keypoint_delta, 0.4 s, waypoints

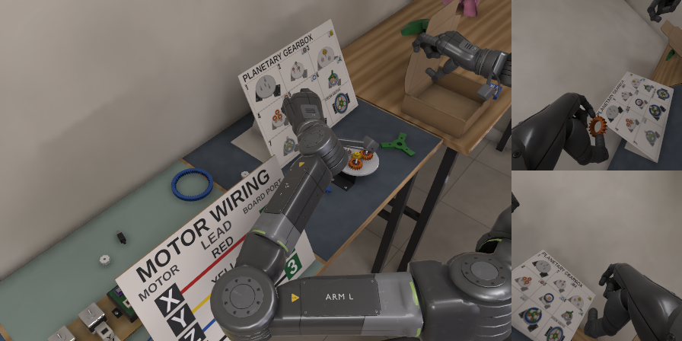R 399 616 968, -52 67 52, -57 -73 38, 29, tips 16 16 107, 16 77 108, 6 44 74, -10 40 66, -21 39 59. L 96 649 788, -18 78 60, 2 61 -79, 21, tips 17 -22 107, 17 -70 108, 6 -45 62, -10 -42 56, -22 -42 51. Base. Camera 958, 0 72 70, 100 0 0

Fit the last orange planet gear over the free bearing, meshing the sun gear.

R500500501503504499498498502t500499500i500500500m500500500r500500500l500500500 L569563618527523440540559423t499492497i501509497m500501501r500501501l500500500
